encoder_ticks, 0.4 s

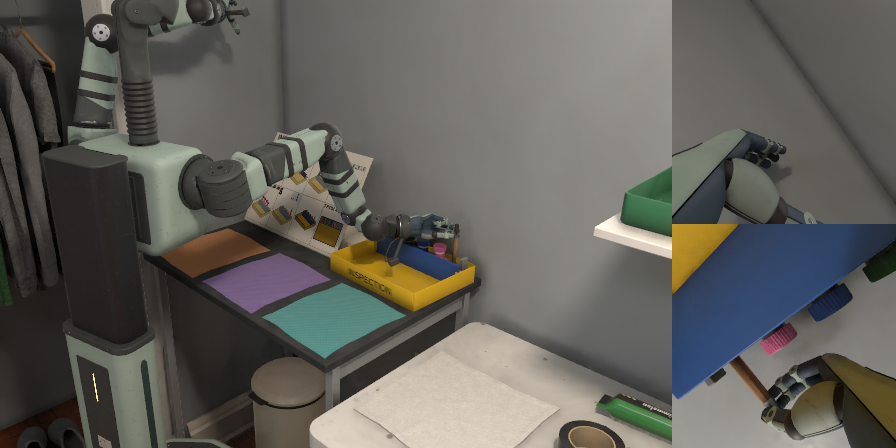R joints 105 12 -8 89 65 48 -28, 538 -553 129, 4 -100 1, 100 4 -5, 7, tips 13 29 105, 20 49 105, 6 48 106, -9 36 47. L joints 169 2 52 78 76 8 9, 546 137 630, 79 18 -58, -44 -49 -75, 80, tips 12 7 104, 18 -85 106, 3 -86 105, -11 -86 102. Torso joints 734. Base. Camera -872 -1075 757, 79 49 -38, 53 -85 0
3246,2179,1958,3058,2787,2592,1725,7,13,29,105,20,49,105,6,48,106,-9,36,47,3968,2071,2635,2931,2914,2136,2153,80,12,7,104,18,-85,106,3,-86,105,-11,-86,102,734,0,0,2048

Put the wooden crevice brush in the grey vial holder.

3233,2180,1960,3048,2790,2593,1729,0,14,39,102,19,45,104,5,41,102,-9,36,47,3968,2071,2635,2931,2914,2136,2153,80,12,7,104,18,-85,105,3,-86,105,-11,-87,102,734,0,0,2048
